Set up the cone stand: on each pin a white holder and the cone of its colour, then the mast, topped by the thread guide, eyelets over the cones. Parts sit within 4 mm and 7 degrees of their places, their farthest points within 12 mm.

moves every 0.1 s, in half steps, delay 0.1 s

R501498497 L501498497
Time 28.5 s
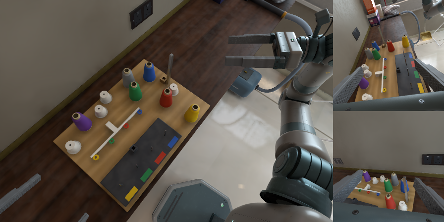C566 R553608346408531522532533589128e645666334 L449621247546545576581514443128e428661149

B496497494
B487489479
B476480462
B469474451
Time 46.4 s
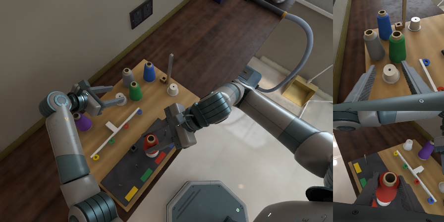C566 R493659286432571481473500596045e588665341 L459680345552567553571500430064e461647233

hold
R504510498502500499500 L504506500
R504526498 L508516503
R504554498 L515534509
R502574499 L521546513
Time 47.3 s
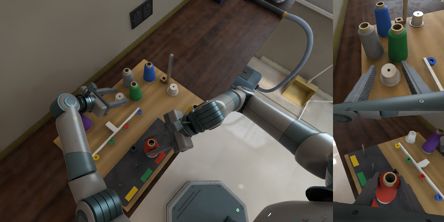C566 R493673286432571481473500596045e595674338 L463690348552567553572500430064e464650235

R501520497 L504508500
L502502499500500500460
L501502497500500500460
R501502497500500500529 L501500497500500500460
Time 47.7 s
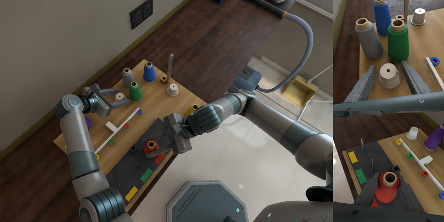C566 R493678286432571481473499596045e597677336 L464692349552567554572500431052e466651236

R501500497 L501500497500500500490
R501496497 L500498496500500500490
R501482497500502500500 L497488488500500500490
R500468500500504500500 L493476477500498500500
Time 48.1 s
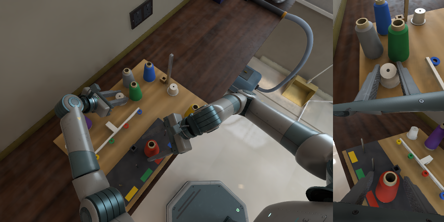C566 R493678286432571481473500596074e598677336 L463693349552567554572500431040e466651236

R496438506500512500500 L489456448500496500500e470526448
R489414515501518502500 L488444418500492500500
R477402533501528502500 L492440391500490500500
R463408552501534502500 L498446373501490497500
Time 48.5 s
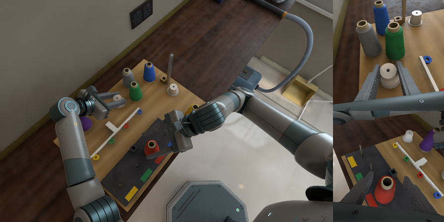C566 R492670287431571485478500598074e592673338 L462687343550567555574500432040e461655228

R450432577501538502500 L506454363501490497500
R441462598502540504500 L514462362499490498500
R441488615502540504500 L526464364499490498500
R450502625502540504500 L538464367499490498500
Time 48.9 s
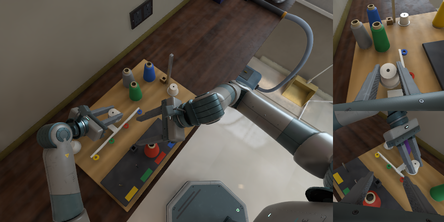C566 R485658299429570499498499600074e584665340 L461679322546567558578501438040e452664205

R464508632502540504500 L552464370499490498500
R480512636502540504500 L563464375499490498500e491524389
R499512639502540504500 L574464381499490498500
R514514639502540504500 L581466387499490498500
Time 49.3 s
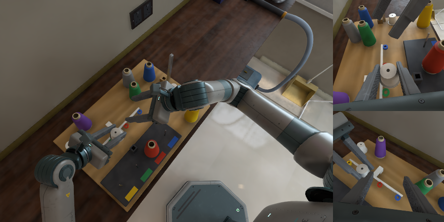C566 R478658320429569516521499598074e585663341 L468674300541567562583501444040e448668184

R520518632502538504500 L584472394499490498500
R519524620502534504500 L581478402499490498500
R511526589502526504500 L565490421499492498500
R505526559501518502500 L544500445
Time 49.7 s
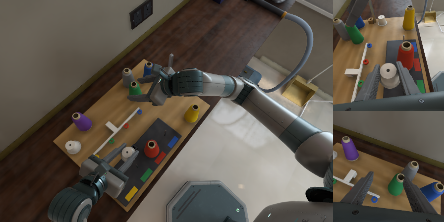C566 R480662342433568531542500591074e591664343 L481669282537567564586501450040e448670168

R501518530 L526502470
hold
hold
hold
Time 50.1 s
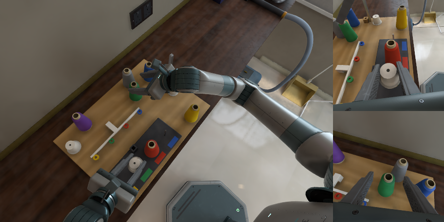C566 R480665350435567536549500587074e593666343 L486669274536567565587500451040e448671161

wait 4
R504498498
hold
hold
hold
R496510502 L503508501
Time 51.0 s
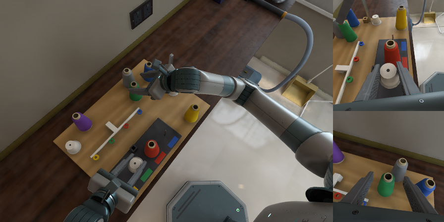C566 R480665350435567536549500587074e593666343 L486669274536567565587500451040e448671161

R490524506 L503518501502498499500
R480546510 L503526501
R476562514501500502500 L503534501
R472570516 L502550499
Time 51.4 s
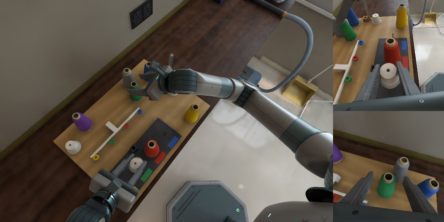C566 R478670351435567536549500587074e593667342 L487672275536566565588500452040e449672160

R474566515 L502566499
R481548512 L502572499
R488528507 L502570499
R495512504 L502556499
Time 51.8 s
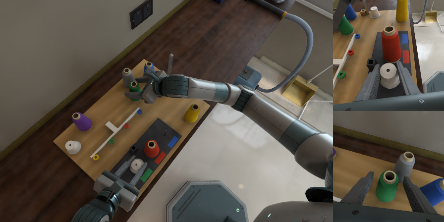C566 R474681354435567536549500587074e594672339 L487683275536566566588500452040e453677157

R500506500500500500460 L502540499
R502502499500500500460
R502502499500500500460 L504508498501500502524
R502500499500500500490 L502502499
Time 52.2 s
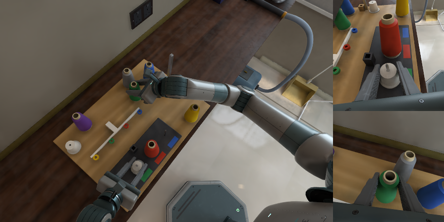C566 R473682354435567536549500587045e594673339 L487689275536566566588500452041e456680154

R502498499500500500490 L502498499500500500500
R506488493500496500490 L498488494
R514474486500490500500 L495478489500498500500
R518450465500480500500 L486462477498494501500
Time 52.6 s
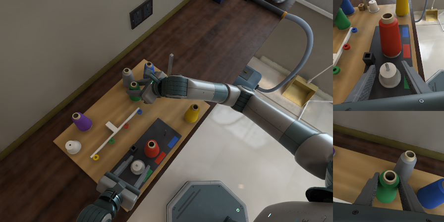C566 R473682354435567536548500588045e594673339 L486689275536566566588500452064e456680154

R519432442500468500500 L476446467498490501500
R512430419500460500500 L457434459498484501500
R502438404500454500500 L440430455498480501500
R489452394500452500500 L422436458498476501500
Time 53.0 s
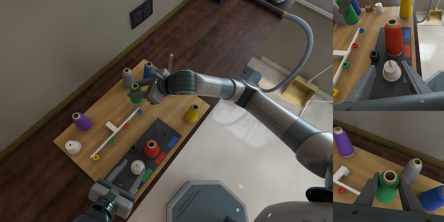C566 R476672344429567524531500595045e596669342 L481680269531567567591500458064e453675150

R480462389500452500500 L408450465498474501500
R478472384498452501500 L396470478498474501500
R479476381498452501500 L390488489498474501500
R483476379498450501500 L387500503498474501500
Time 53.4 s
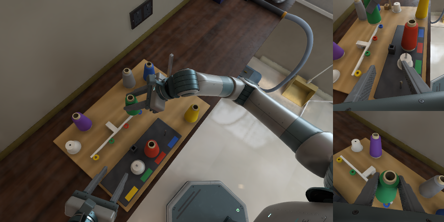C566 R472666325426567504504499600045e593665343 L465673264521568570596500471064e450667142

R490478381500450500500 L386504517498472501500
R501478381500450500500 L389506531498472501500e495506535
R510478381500452500500 L394508542498472501500
R521478383498452501500 L399508555498472501500
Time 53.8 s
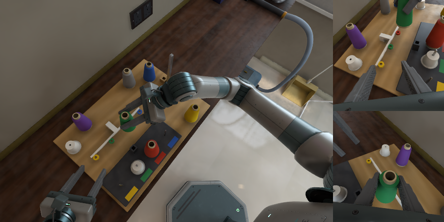C566 R470662305428567483476499597045e587663342 L446674267511569572599499486064e449666143

R529478382498452501500 L405508563496472502500
R536478383498450501500 L410510570496472502500
R541480386500452500500 L415512572497472503500
R543484389500452500500 L425516570499476503500
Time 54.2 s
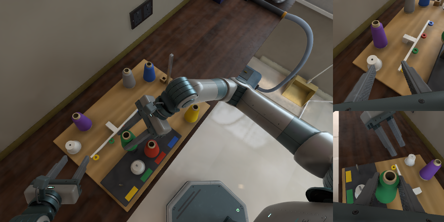C566 R474659286435567463450500587045e582661341 L429676278500570571600499502064e447667154

R542490398499456498500 L435518563499478503500
R534498421499464498500 L455520549499484503500
R525504446500476500500 L474518532
R516506472500486500500 L490514517
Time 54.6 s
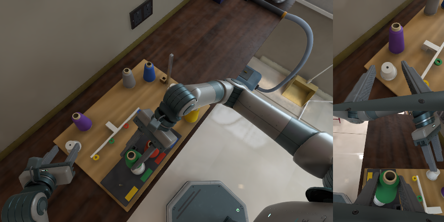C566 R480658270446567449431500573045e577661339 L419679288491571570599499513064e446667166

hold
L502500504500498500500
hold
hold
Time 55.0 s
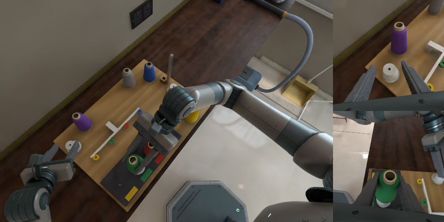C566 R481659267448567447428500570045e577661338 L418681289490571570599500515064e447668168

hold
L504496498
hold
R503498501
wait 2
R503510501 L501512508
R504526500498500501500e511528491 L500528515501500502500
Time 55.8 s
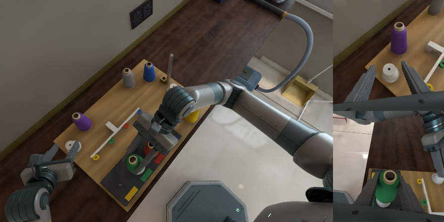C566 R481659268448567447428500570045e577661338 L418681289490571570599500515064e447668168

R504552500 L500550526
R504574500 L500560530
R503578501 L500552526
R504572500 L501534519
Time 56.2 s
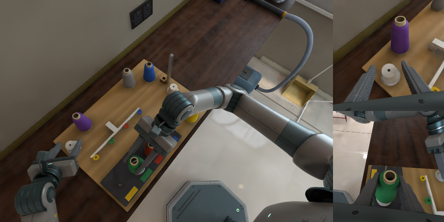C566 R481668268448567446428500570045e580667336 L418689294490570570599500515064e449671170

R504554498 L499516509
R504536498 L502506504500500500460
R502518499 L503504501500500500460
R503508501500500500529 L503502501500500500460
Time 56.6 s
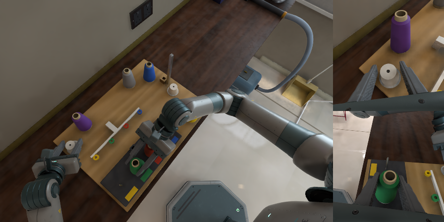C566 R481677268448567446428500570045e584673334 L417692295489570570599500515041e450673172

L502500499500500500490
R502496499 L502500499500500500490
R501482502500504500500 L503496497500502500490
R502464504500510500500 L505490491
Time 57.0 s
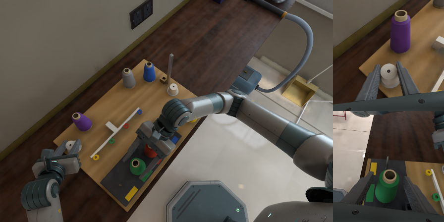C566 R481678268448567446428500570074e584674334 L417693295490570570599500515038e450673172

R508436514500520500500 L513478484501506502500
R519414525502530499500 L524464475501508502500
R533412543502538499500 L538456467500512500500
R545428557501544497490 L552452459500514500500
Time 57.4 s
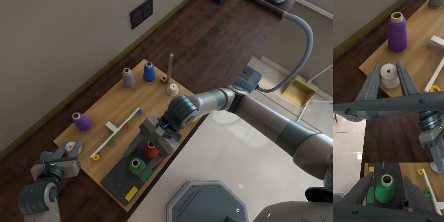C566 R483667271442567453437500578074e583670336 L419689292491570571599501511038e449672169

R557454574499546498500 L564452456500518500500
R566476585499548498500 L570454454500518500500
R574498595500548500500 L572456455499520498500e496490465
R579512602500548500500 L574458454499520498500
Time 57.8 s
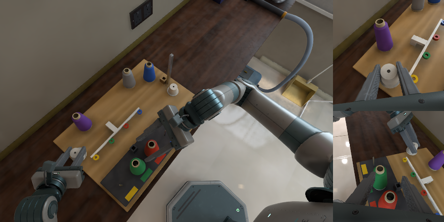C566 R492660283433568470460501592064e590665342 L429682285498570571600501502038e448670162

R579522608499548498500 L576458454499520498500
R576526611501548497500 L579460455500520500500
R569526614501548497500 L579462455500520500500
R563526617501548497500 L579464455500520500500
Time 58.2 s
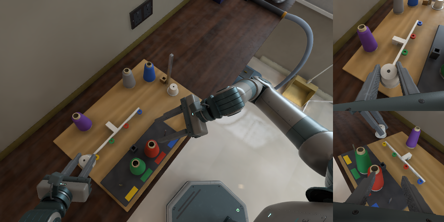C566 R505664301428568490487501599064e608666346 L441675277506570571600501491038e447668156

R557528622501548497500 L579468455499520498500
R552528626501548497500 L580468454499520498500
R546528628501548497500 L580470454500520500500
R541526630501550497500 L582472451500522500500
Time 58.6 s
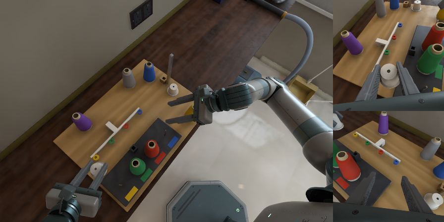C566 R514668321428569510515501599064e624667347 L454670270514570570598500480038e447665150

R535528633501550497500 L580478454500522500500
R532530634501550497500 L577486455499520498500
R528534631501548497500 L566498462499518498500
R526538621502544499500 L552508470500516500500
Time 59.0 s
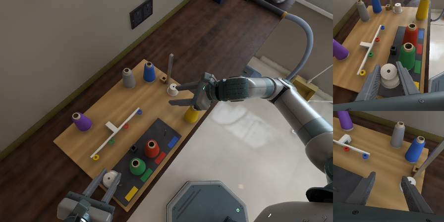C566 R520673344435570529542501591064e633668346 L467666262522570568595501469038e447663145

R517536595502534499500 L533514480
R509532563502524499500 L519514488500506500500
R503520533 L508510494
hold
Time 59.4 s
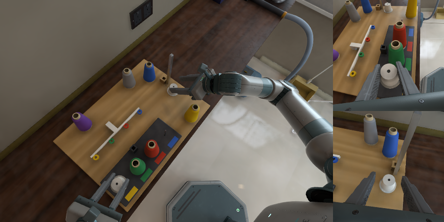C566 R522680359442571541558500581064e636669345 L473669259526570566593500464038e448664141

hold
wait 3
R499498498
R498496496
hold
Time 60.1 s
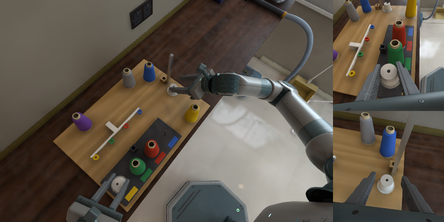C566 R522680360443570542560500580064e636670344 L473669259526570566593500463038e448664141

hold
hold
R500506500 L501508497
R495518504 L501516497
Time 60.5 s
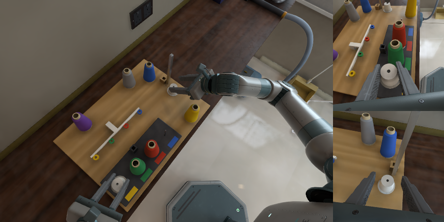C566 R522680360443570542560500580064e635670344 L473669259526570566593500463038e448664141

R489536509 L501526497
R483548511 L501534497
R482552514 L501552497
R483548511 L502566499
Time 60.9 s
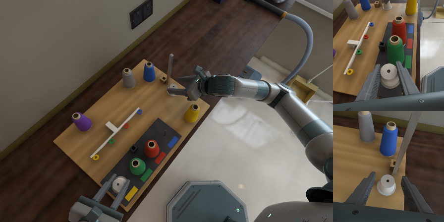C566 R520686361443571542560500580064e635672343 L473674259526570566593500463038e450666139

R487534510 L502572499
R492518506 L502570499
R496508502 L501554497
R500504500500502500460 L501538497
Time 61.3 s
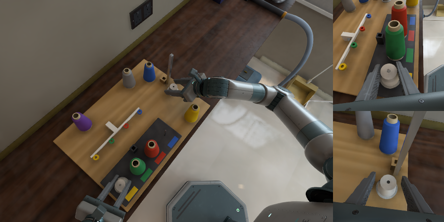C566 R517692363443570542560500580064e635675341 L473686259526570566593500463038e454670136

R502502499500502500460 L501520497
R502502499500500500460 L502510499500502500526
R502502499500500500490 L502502499
R500502500500500500490 L502500499
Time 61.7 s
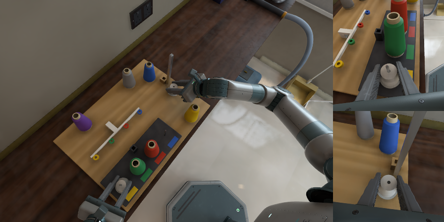C566 R517692363443570543560500580038e635676341 L473689258526570566593500463038e455672134

R501496497499498498490 L502488499
R500486496499496498500 L503470501
R498472486500490500500 L503434507
R496458474500484500500 L503406514500502500500
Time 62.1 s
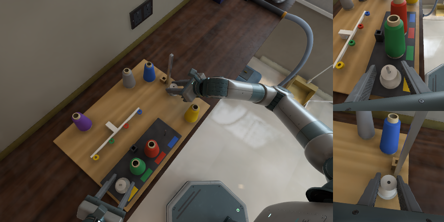C566 R517692363443571541559500581038e634675341 L473687259527570566593500463064e455671135

R493450457501476502500 L504386531
R490446444500472500500 L505380548500504500510
R488450434498468501500 L507388570500504500500
R487452425498466501500 L510402591500506500500
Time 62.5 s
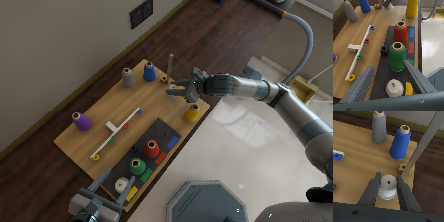C566 R516684356438571534548500588038e634672343 L473669264528570566592500461074e448666145

R487456421498466501500 L510424608
R488458418500466500500 L511442621500504500500
R487460417500466500500 L512460629500504500500
R486464415500466500500 L512474634501504502500e511488647
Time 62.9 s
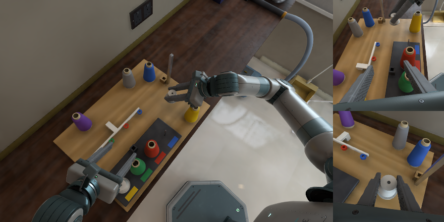C566 R513677343432571521530500595038e632669346 L474656283530570564591499459074e443661170

R486464413500466500500 L510484634501504502500
R488466412498466501500 L510488634
R488468414498466501500 L510488634501502502500
R490470413498466501500 L511488636501504502500
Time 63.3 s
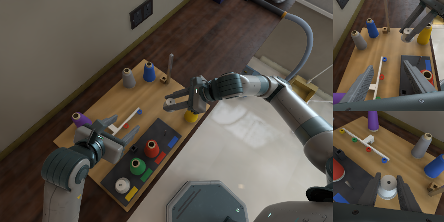C566 R510671329430571508511500599038e628666347 L476654306531571563590499456074e445658194

R488472414500466500500 L511490636
R488476414500466500500 L511492636503502501500
R490482418500468500500 L513498635503502501500
R491488420500468500500 L516502634503502501500
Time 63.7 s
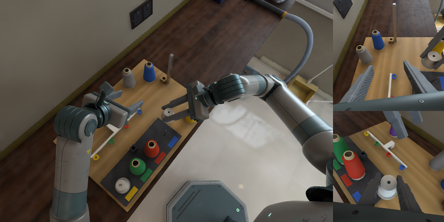C566 R508667315429571494492500600038e622665348 L478652329533571562589499454074e450652214

R493498431500472500500 L520510632503502501500
R493508447500476500500 L524518631503502501500
R496514465498484501500 L527530627
R497516477498490501500 L531538623503502501500
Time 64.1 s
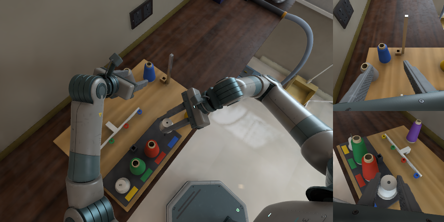C566 R507667305431571483476500597038e617665348 L482654351534571562588499452074e459645232

L535550616
R501506493 L536552602
L531548576
L522536549
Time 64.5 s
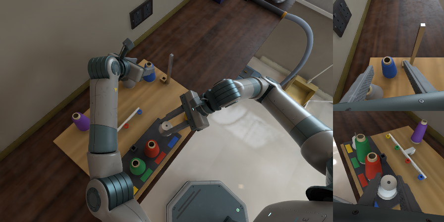C566 R507669303432570480473501596038e617667347 L488662371535571561587499451074e472640247

L511522526
hold
L500502500500500500500
hold
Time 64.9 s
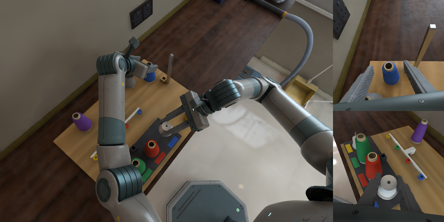C566 R507669303432570480473501596038e617667347 L491666376535571562587500451074e478639252

hold
hold
R498506496501498502500 L503510501
R498514496 L505524507
R498524496e516512496 L511546515
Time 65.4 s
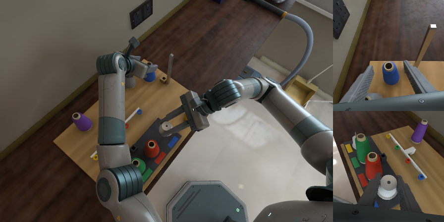C566 R507670303432570480473501596038e617667347 L491666376535571561587500451074e478639252

R499534498501500502500 L515560522
R501550497 L516568524
R501564497 L515564522
R501570497 L513548516
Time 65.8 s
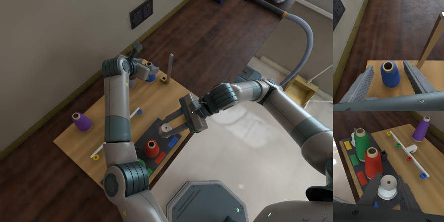C566 R506675303431570480473500596038e620670345 L493675380535571561587500451074e483641255

R498568496 L508528510
R498552496 L506512504
R501536497 L502506499501498502460
R501518497 L501502497501498502460
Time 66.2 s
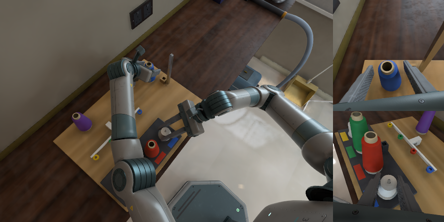C566 R506687303431570480473500596038e625676341 L494682382535571561587500451074e487641257

R501508497500500500526 L500502496500500500460
L500500496500500500460
R501498497 L500498494500500500490
R504490498 L499490487500500500490
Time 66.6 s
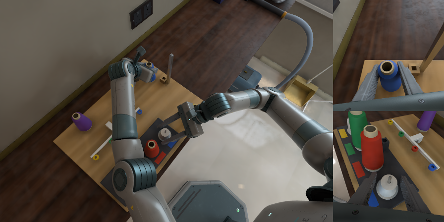C566 R506689303431569480473500596064e626677341 L494683383534571562587500451045e487642257

R509482501 L498478475502500499490e481516486
R519472505501500497500 L502460452e459532463
R530460509 L507448428e442544444
R544448517 L515446401e430550429
